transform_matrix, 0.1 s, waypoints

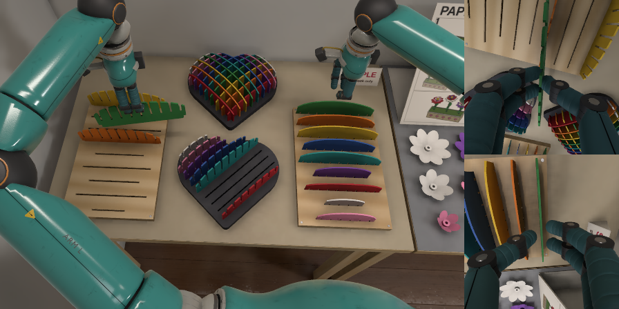R 626 -26 125, 5 -1 -100, 99 9 5, 10, tips 0 -14 146, 12 13 147, -12 13 147. L 487 424 177, -7 -1 -100, 96 27 -7, 0, tips 0 6 145, 12 -8 146, -12 -8 146. Base. Camera 58 170 819, 46 5 -89, 12 -99 1
right matrix: -0.085 0.995 0.053 0.626 0.996 0.085 -0.006 -0.026 -0.011 0.052 -0.999 0.125; gripper: 0.010; thumb: 0.000 -0.014 0.146; index: 0.012 0.013 0.147; middle: -0.012 0.013 0.147
left matrix: -0.275 0.959 -0.066 0.487 0.961 0.275 -0.012 0.424 0.007 -0.067 -0.998 0.177; gripper: 0.000; thumb: 0.000 0.006 0.145; index: 0.012 -0.008 0.146; middle: -0.012 -0.008 0.146
base: 0.000 0.000 0.000

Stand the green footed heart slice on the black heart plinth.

right index: 0.012 0.013 0.146; middle: -0.012 0.013 0.146
left matrix: -0.556 0.826 -0.090 0.452 0.831 0.555 -0.038 0.309 0.018 -0.096 -0.995 0.177; thumb: 0.000 -0.018 0.130; index: 0.012 0.011 0.137; middle: -0.012 0.012 0.136
base: 0.000 0.001 0.001
